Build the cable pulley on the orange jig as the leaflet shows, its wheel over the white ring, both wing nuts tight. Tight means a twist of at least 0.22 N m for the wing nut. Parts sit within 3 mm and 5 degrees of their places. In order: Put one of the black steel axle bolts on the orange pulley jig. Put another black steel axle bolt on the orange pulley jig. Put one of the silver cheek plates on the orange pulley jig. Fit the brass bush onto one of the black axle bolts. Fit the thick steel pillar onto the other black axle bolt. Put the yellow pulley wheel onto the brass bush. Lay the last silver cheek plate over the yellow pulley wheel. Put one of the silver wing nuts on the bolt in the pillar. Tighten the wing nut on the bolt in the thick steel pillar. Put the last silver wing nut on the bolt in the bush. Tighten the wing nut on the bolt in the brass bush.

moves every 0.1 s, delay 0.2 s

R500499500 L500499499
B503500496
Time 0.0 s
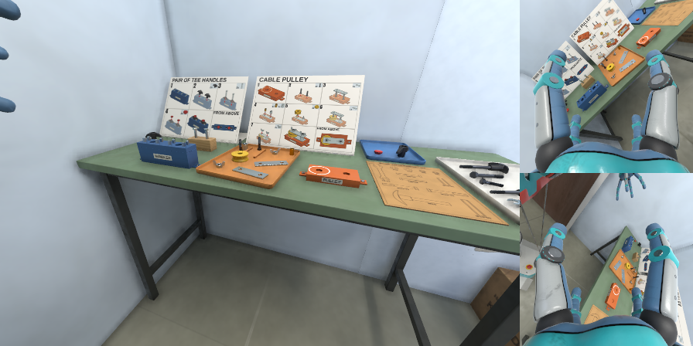C524 R561479284411540522522496597126t500427623i572500623m500572623r428500623e644500226 L430486313558532575581485444126t500573623i573500623m500427623r427500623e355451219 E499525

B510500486
R500499501 B520499471
R501500502 L501499503 B530499456
R501500501 L501499503 B538499445
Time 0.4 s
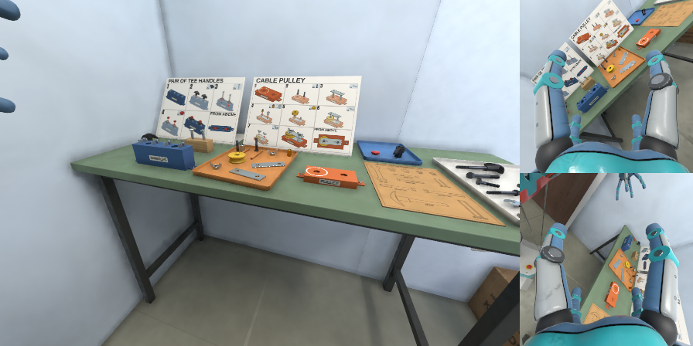C524 R561478284411540522522496597126t500427623i572500623m500572623r428500623e644500227 L430486313558531575581485444126t500573623i573500623m500427623r427500623e355451217 E499525

B544498435
B549496426
L501499501 B553495424
R501499500 B554494425
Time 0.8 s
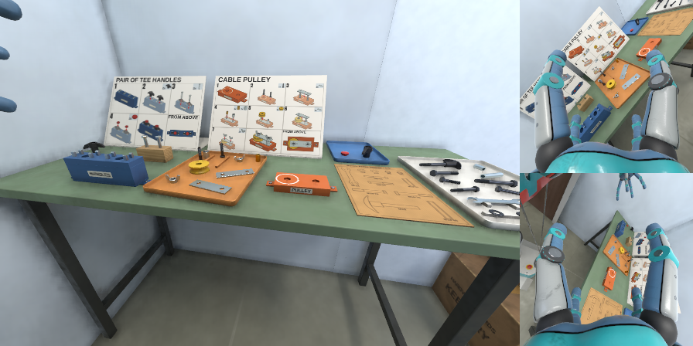C524 R561479284411540522522496597126t500427623i572500623m500572623r428500623e644500228 L430486313558532575581485444126t500573623i573500623m500427623r427500623e355451213 E499525

B551494432
B547492442
B542491460
R501499501 B534490474
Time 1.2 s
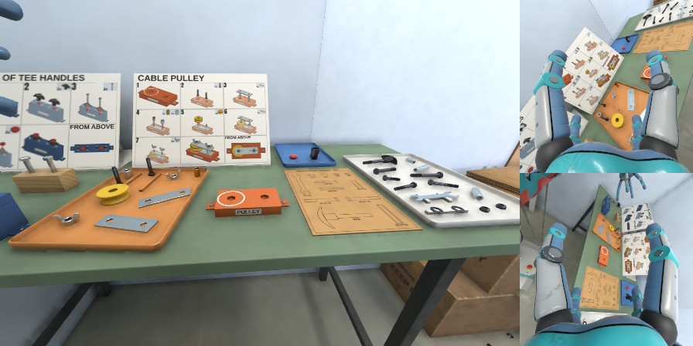C524 R561478284411540522522496597126t500427623i572500623m500572623r428500623e644500228 L431486313558532575581485444126t500573623i573500623m500427623r427500623e355450212 E499525

B525489487
R499498498 L498498496 B514488502
hold
hold
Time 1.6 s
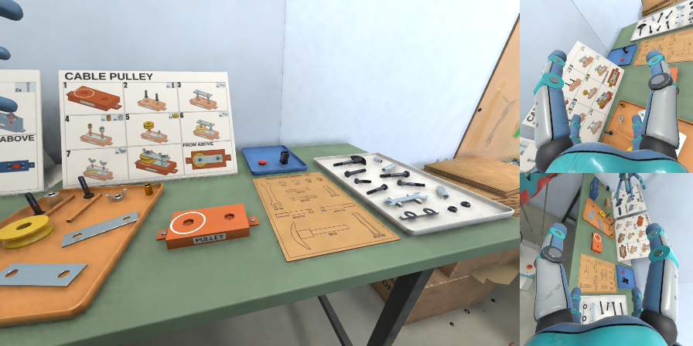C525 R561479284411540521522497597126t500427623i572500623m500572623r428500623e644500225 L431486313558532575581485444126t500573623i573500623m500427623r427500623e355450217 E499525

hold
hold
B500500500 E501500
E514503
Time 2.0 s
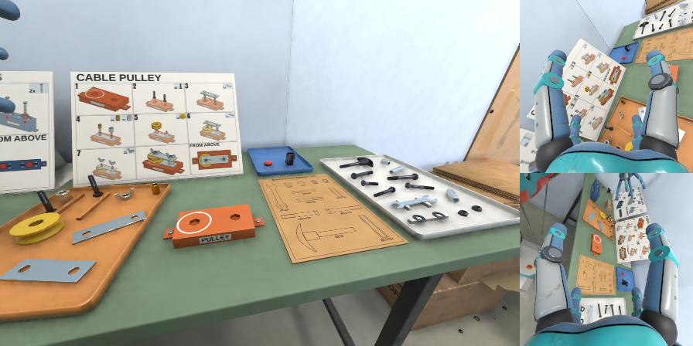C524 R561478284411540522522496597126t500427623i572500623m500572623r428500623e644500226 L430486313558532575581485444126t500573623i573500623m500427623r427500623e355451219 E499525

E541510
E574519
E600526
E611528
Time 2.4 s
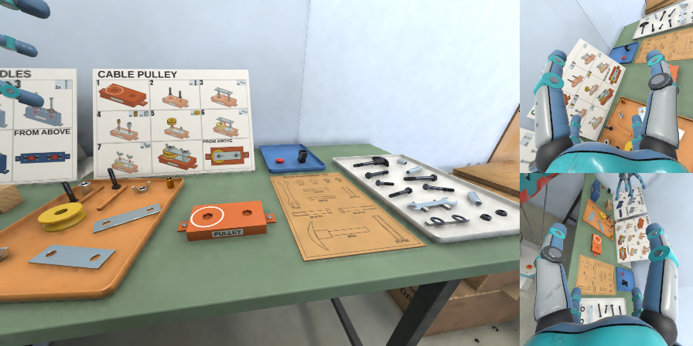C526 R566478278413540530531496595126t500427623i572500623m500572623r428500623e643500213 L438486319565532569576485436126t500573623i573500623m500427623r427500623e355450232 E504526

E602525
E574518
hold
hold
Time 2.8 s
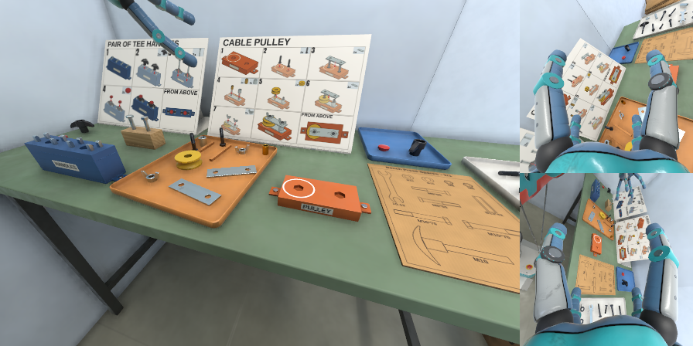C532 R580476249432540561566496575126t500427623i572500623m500572623r428500623e626497159 L479484336587532539545485412126t500573623i573500623m500427623r427500623e368448289 E527532

hold
hold
hold
hold
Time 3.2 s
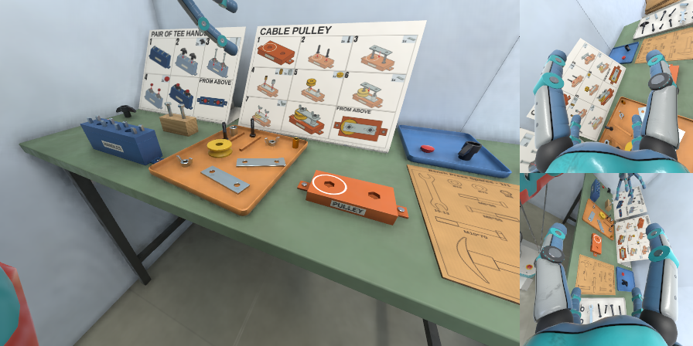C534 R582475238441540570576496565126t500427623i572500623m500572623r428500623e615497142 L494483338591532526532485406126t500573623i573500623m500427623r427500623e377447307 E535534

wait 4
Le498506501
hold
Le497506501
hold
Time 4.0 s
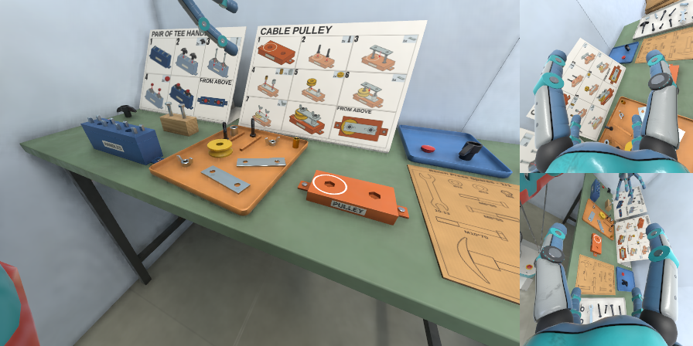C534 R582475238441540570576496565126t500427623i572500623m500572623r428500623e615497142 L494483338591532526532485406126t500573623i573500623m500427623r427500623e377448307 E535534

Le497507501
Le497511502
Lt500499500i499500500m500501500r501500500e497513502
L497504504t500491500i491500500m500509500r509500500
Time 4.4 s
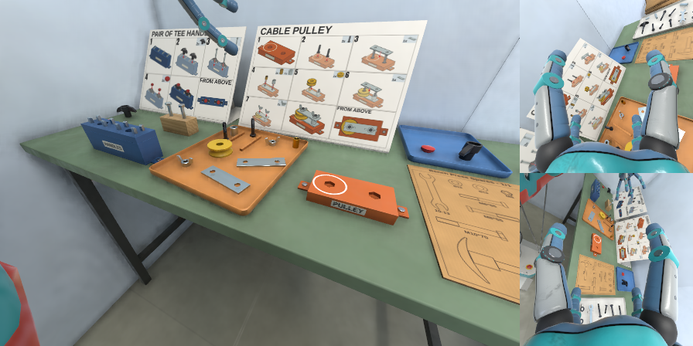C534 R582475238441540570576496565126t500427623i572500623m500572623r428500623e615497142 L494483338591532526532485406126t500573623i573500623m500427623r427500623e376451308 E535534

L494512510t500488500i488500500m500512500r512500500
L492517515500499501500t500489500i489500500m500511500r511500500
L491517516499499503500t500492500i489500500m500511500r511500500
L492515514498497506500t500494500i489500500m500511500r511500500
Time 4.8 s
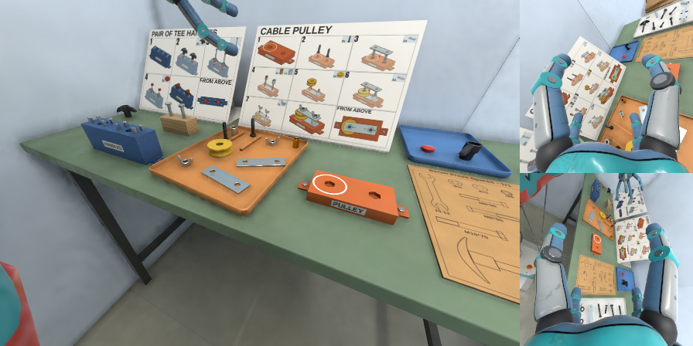C534 R582475238441540570576496565126t500427623i572500623m500572623r428500623e615497142 L493485340591532526532485406115t500564624i564500624m500436624r436500624e375454308 E535534

L493513513497495510500t500495500i489500500m500511500r511500500e507491504
L494511513496494512500t500495500i489500500m500511500r511500500e504500506
L494512512495494512500t500494500i489500500m500511500r511500500e503510508
L494512511495494512500t500492500i489500500m500511500r511500500
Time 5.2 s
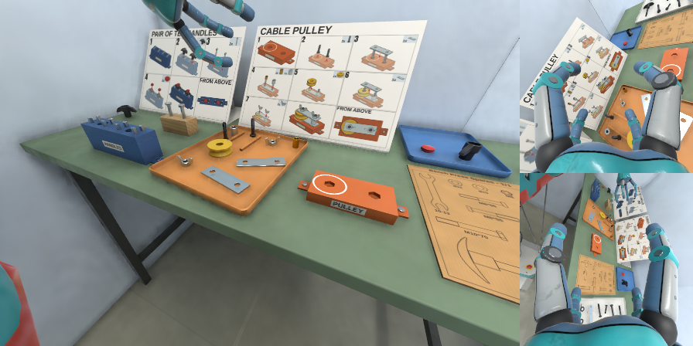C534 R582475238441540570576496565126t500427623i572500623m500572623r428500623e615497142 L490493347587540529537486408093t500555624i551500623m500449624r449500624e377451309 E535534

L494512511495494512500t500491500i488500500m500512500r512500500
L494512511495494512500t500491500i488500500m500512500r512500500
L494512511495494512500t500491500i487500500m500513500r513500500
L494511512494494512500t500488500i487500500m500513500r513500500
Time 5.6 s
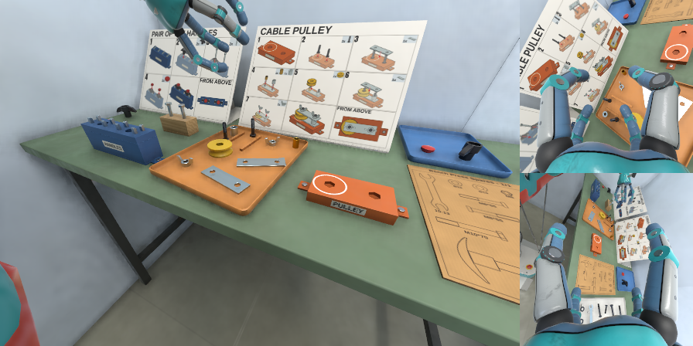C534 R582475238441540570576496565126t500427623i572500623m500572623r428500623e615497142 L487499352575557533548487413071t500546624i539500624m500461624r462500624e379457313 E535534

L495512512494494512500t500487499i487500499m500513499r513500499
L495512512494494512500t500487499i493500499m500507499r507500499
L494512512493493512500t500487500i494500500m500506500r506500500
L494512512493493511500t500493500i499500500m500501500r501500500
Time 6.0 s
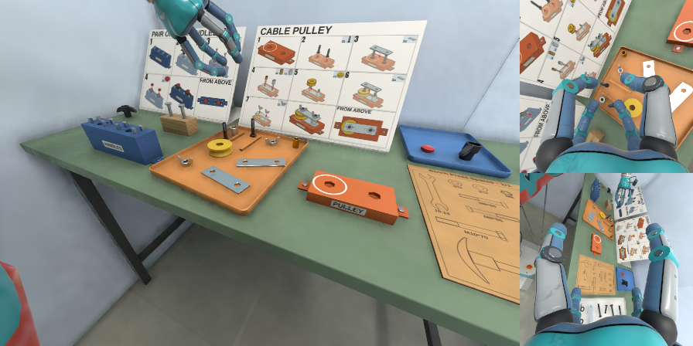C534 R582475238441540570576496565126t500427623i572500623m500572623r428500623e615497142 L484505358561572533557489419042t500532623i524500624m500476624r476500624e383466319 E535534

L494512512493494511500t500494497i487500495m500513495r513500495
L495512512493494511500t500496500i498500500m500502500r502500500
L495512511493494511500t500493497i490500495m500510495r510500495
L495513511492494510500t500486493i482500489m500518489r518500489
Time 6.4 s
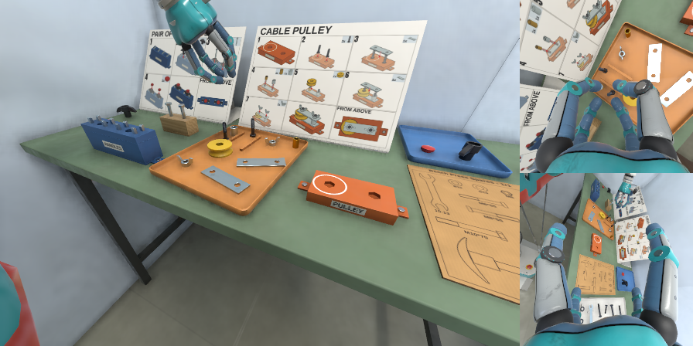C534 R582475238441540570576496565126t500427623i572500623m500572623r428500623e615497142 L481511363544585530566491426024t500521622i517500622m500483622r483500622e389471325 E535534

L495514510492493510500t500499500i499500500m500501500r501500500
L496515508492493510500t500505504i510500505m500490505r490500505
L497515507492494510500
L497516507491494510500
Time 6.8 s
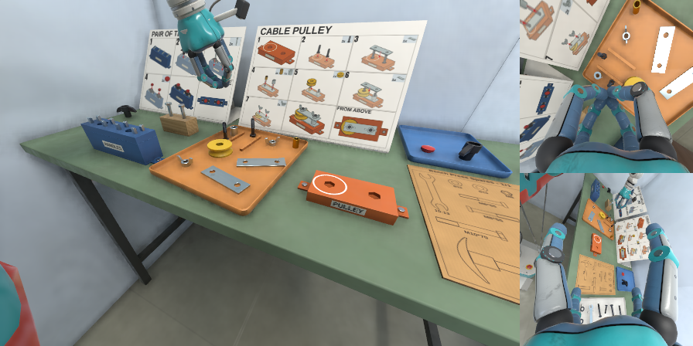C534 R582475238441540570576496565126t500427623i572500623m500572623r428500623e615497142 L479518368528593522574494433005t500511618i507500618m500492618r493500618e397476330 E535534

L498517506491494510500
L499517504491494509500e521503509
L499517502491494509500
L499518501493495507500
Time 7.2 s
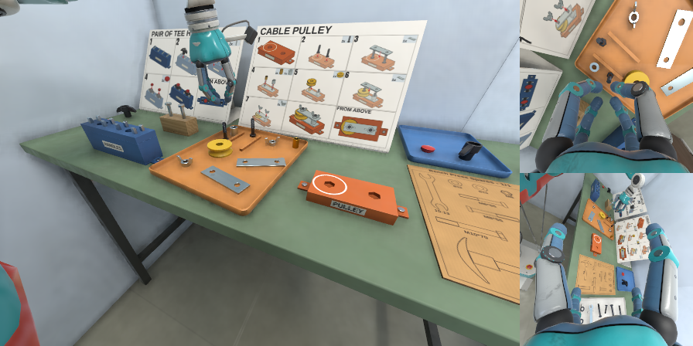C534 R582475238441540570576496565126t500427623i572500623m500572623r428500623e615497142 L478525371512599511581497441021t500517623i517500623m500483623r483500623e406480334 E535534

L500519500496497504500
L499514500498498502500
hold
L500500500
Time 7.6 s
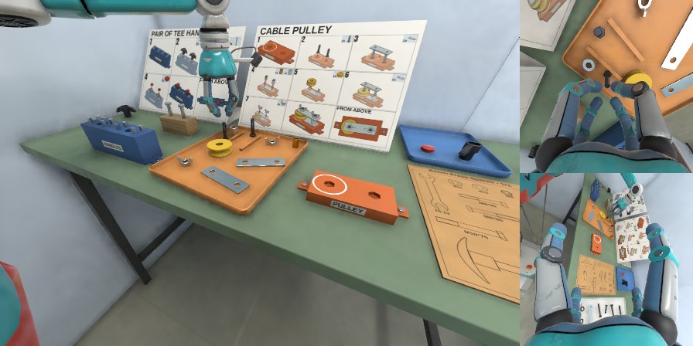C534 R582475238441540570576496565126t500427623i572500623m500572623r428500623e615497142 L477534371501600501585500447021t500518623i517500623m500483623r483500623e413482336 E535534

hold
hold
hold
hold
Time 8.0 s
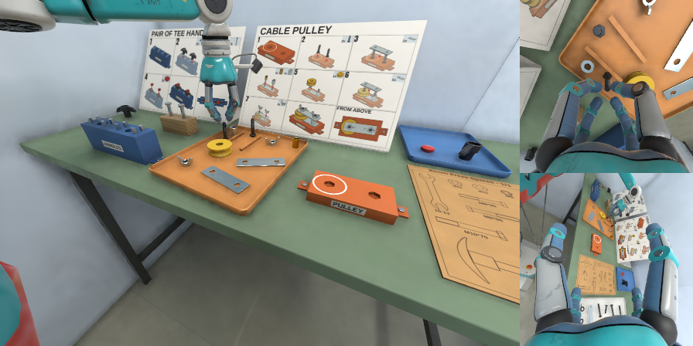C534 R582475238441540570576496565126t500427623i572500623m500572623r428500623e615497142 L477536371500600500585500448021t500518623i517500623m500483623r483500623e413483336 E535534

hold
hold
L499498499
L499497499
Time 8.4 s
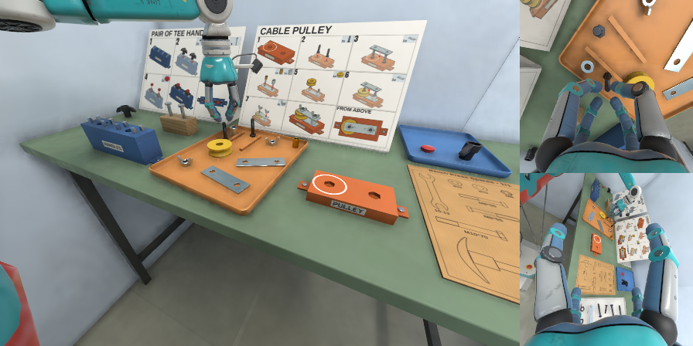C534 R582475238441540570576496565126t500427623i572500623m500572623r428500623e615497142 L477536371500600500585500448021t500518623i517500623m500483623r483500623e413483336 E535534

hold
hold
L500499500
L501505499
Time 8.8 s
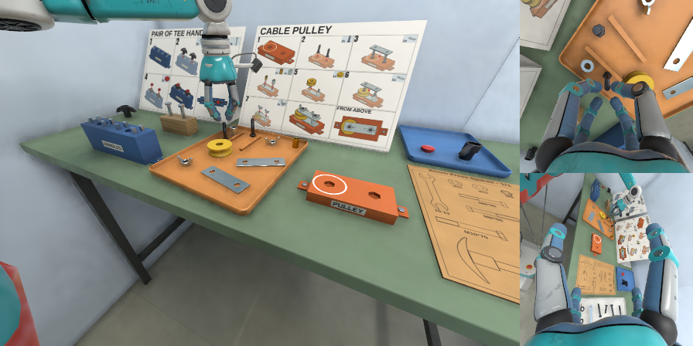C534 R582475238441540570576496565126t500427623i572500623m500572623r428500623e615497142 L477535371500600500585500448021t500518623i517500623m500483623r483500623e413483336 E535534

L501510498500499501500
L500512499
L500512499t500495500i497500500m500504500r503500500
L499510499i496500500r504500500
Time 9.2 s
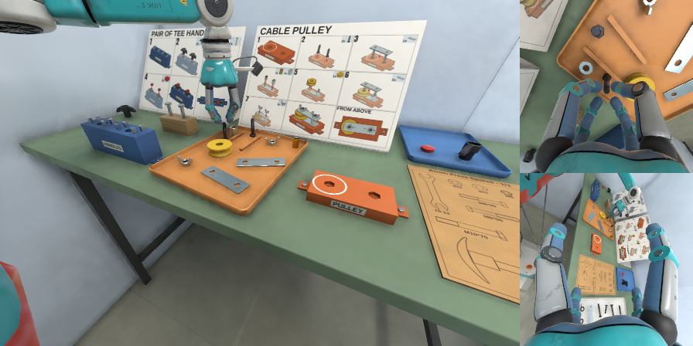C534 R582475238441540570576496565126t500427623i572500623m500572623r428500623e615497142 L477538371500600500585500448021t500518623i517500623m500483623r483500623e414484336 E535534

L499506500t500495500i496500500m500505500r505500500
L500502500t500495500i495500500m500505500r505500500
Lt500495500i495500500m500505500r505500500
Lt500495500i495500500m500505500r505500500
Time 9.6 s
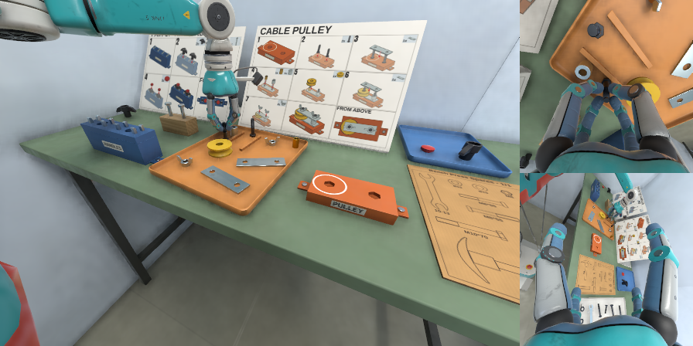C534 R582475238441540570576496565126t500427623i572500623m500572623r428500623e615497142 L477542371499600500586501448013t500513623i514500623m500486623r486500623e414486336 E535534

Lt500499500i495500500m500502500r505500500
Lt500500499m500500499r500500499
Lt500495497i495500497m500507496r506500496
L499497500t500491496i490500494m500512494r511500494
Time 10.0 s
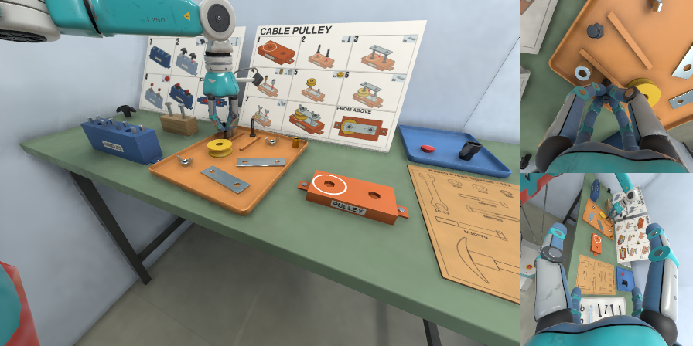C534 R582475238441540570576496565126t500427623i572500623m500572623r428500623e615497142 L478542371499600500586500448007t500509624i510500624m500489624r490500624e414486336 E535534

L500489500t500490495i489500493m500513493r513500493
L500479499t500493496i491500495m500511495r510500495
L501473498500499500500t500493496
L505471495500498500500
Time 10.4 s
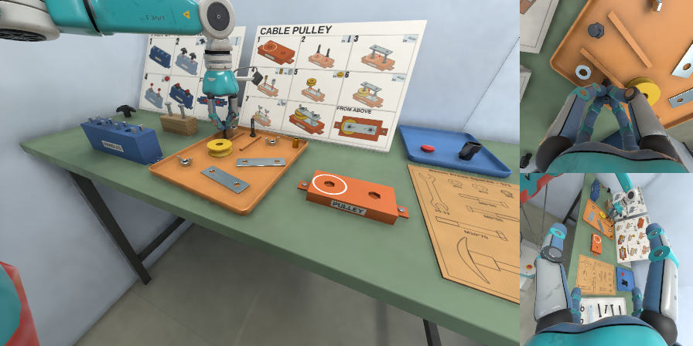C534 R582475238441540570576496565126t500427623i572500623m500572623r428500623e615497142 L478541371500600500586500448005t500508623i509500623m500490623r490500623e414485336 E535534

L516475486500496500500
L527482476500495500500
L535490468500495500500
L539496465500495500500
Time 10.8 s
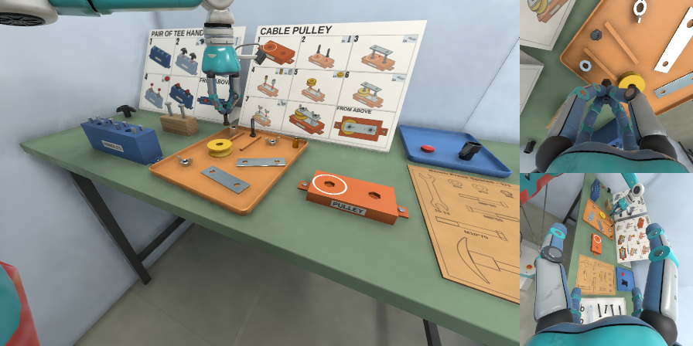C534 R582475238441540570576496565126t500427623i572500623m500572623r428500623e615497142 L481530368500600500587500451005t500508623i509500623m500490623r490500623e415481337 E535534

L540499464500495500500
L540499464500495501500
L540499464500495500500
L540498464500495500500e537503501
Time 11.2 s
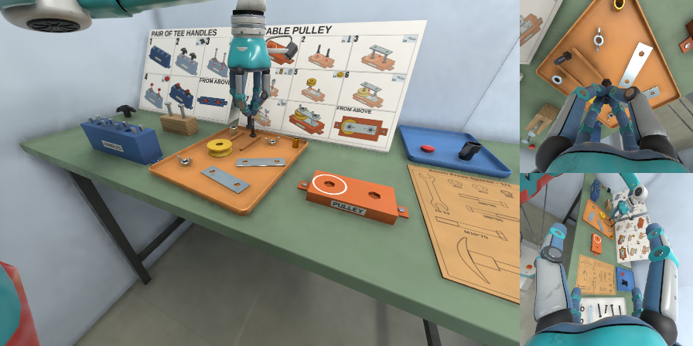C534 R582475238441540570576496565126t500427623i572500623m500572623r428500623e615497142 L497528354499600500591501458005t500508623i509500623m500490623r490500623e426483339 E535534

L540498464500495500500e539497500
L539499465500495500500e541499497
L539499465500494500500e542502494
L539499464500494500500
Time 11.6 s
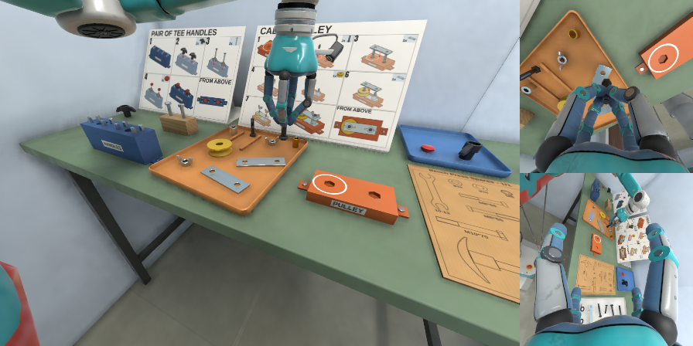C534 R582475238441540570576496565126t500427623i572500623m500572623r428500623e615496142 L514528338498600500594501465005t500508623i509500623m500490623r490500623e443484340 E535534

L540498464500495500500
L540499464500495500500e542491488
L537502466500495499500e541490486
L533505470500495499500
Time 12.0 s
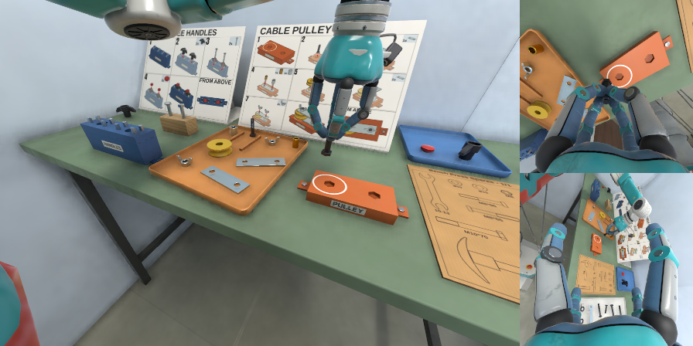C534 R582475238441540570576496565126t500427623i572500623m500572623r428500623e615497142 L531528323498600500596502473005t500508623i509500623m500490623r490500623e462485336 E535534

L521510480t500492496i490500494m499512494r511500494
L510512490500498500500m499512494
L503511496m499512493
L502507498m499512493
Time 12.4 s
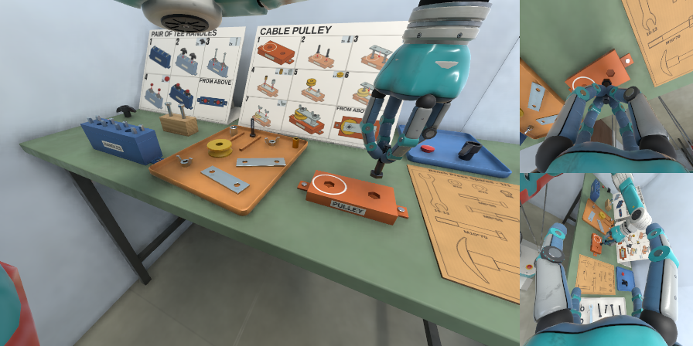C534 R582475238441540570576496565126t500427623i572500623m500572623r428500623e614497142 L545531311498600500598502479005t500508623i509500623m500490623r490500623e476483330 E535534

hold
L500500499
L499499500500499500500m499511494
hold
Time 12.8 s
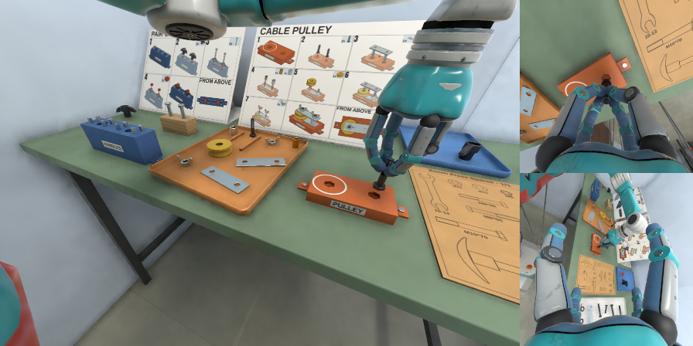C534 R582475238441540570576496565126t500427623i572500623m500572623r428500623e615497142 L546535309498600499598502480004t500508623i509500623m500490623r490500623e477485329 E535534

hold
hold
Lm499512494
Lm499512494
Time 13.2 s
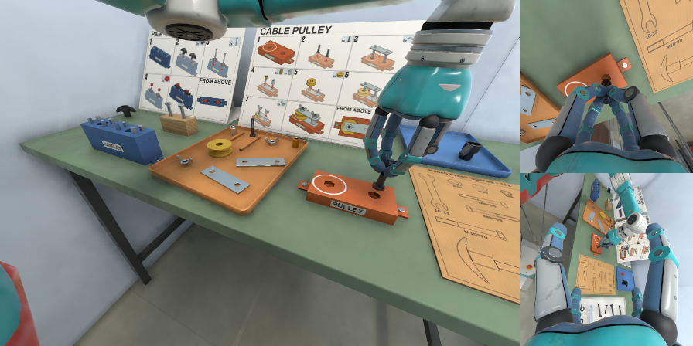C534 R582475238441540570576496565126t500427623i572500623m500572623r428500623e615497142 L546535310498600499598502481005t500508623i509500623m500490623r490500623e477485329 E535534

Lm499512494
Lm499512494
L500499499m499512494
L499502499500500499500m499512494
L499505499m499512493
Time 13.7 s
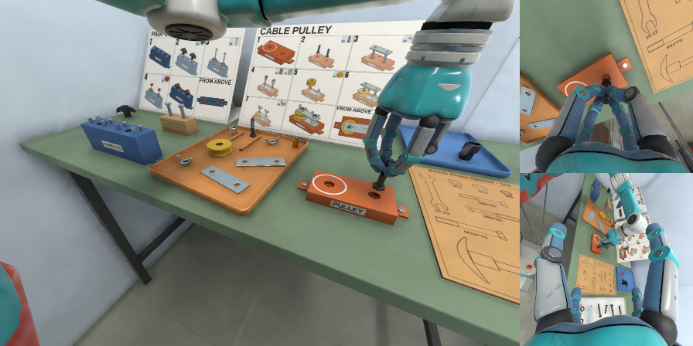C534 R582475238441540570576496565126t500427623i572500623m500572623r428500623e615497142 L546535310498600499598502481005t500508623i509500623m500490623r490500623e477485329 E535534

L499507500500500499500m498512493
L500507500m498512494
L499505499m498511494
L499503499m498511494
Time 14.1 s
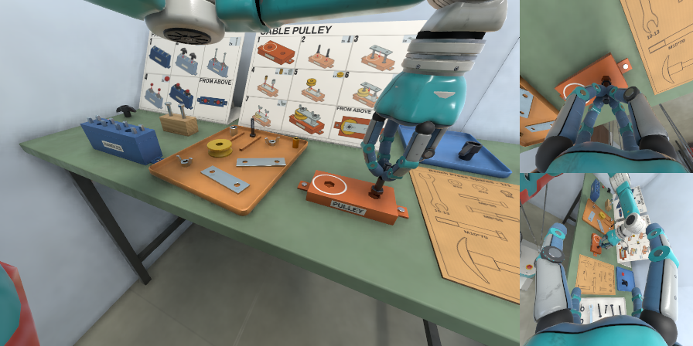C534 R582475238441540570576496565126t500427623i572500623m500572623r428500623e615497142 L546537310499600499598501481004t500508623i509500623m500490623r490500623e477487329 E535534

L500503499m498512494
L500502500m498512494
L499501500m498512494
Lm498512494
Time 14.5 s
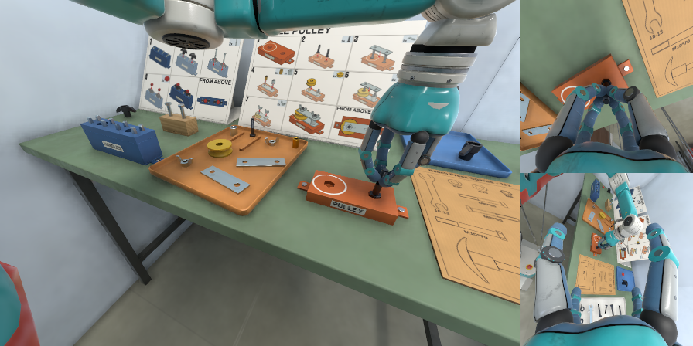C534 R582475238441540570576496565126t500427623i572500623m500572623r428500623e615497142 L546540310499600499598501481005t500508623i509500623m500490623r490500623e476488329 E535534

Lm498512493
L500498499m498512493
Lm498512494
Lm498511494
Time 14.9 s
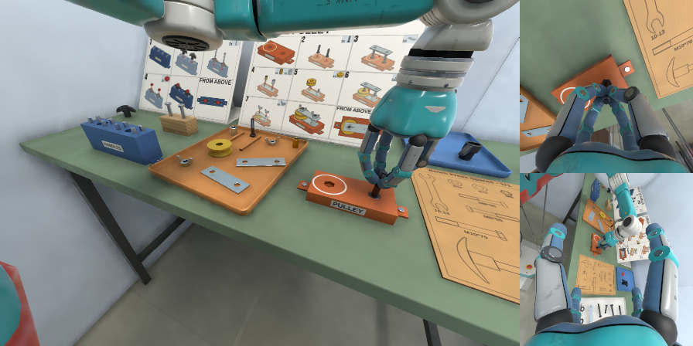C534 R582475238441540570576496565126t500427623i572500623m500572623r428500623e615497142 L546540310499600499598501481005t500508623i509500623m500490623r490500623e476488329 E535534

Lm498512494
Lm498512494
Lt500494497i492500496m499509495r509500496
L500499500t500498499i497500499m499503499r503500499
L500500500t500501500i501500500m500499500r499500500
L499499499t500502500i502500500m500498500r498500500
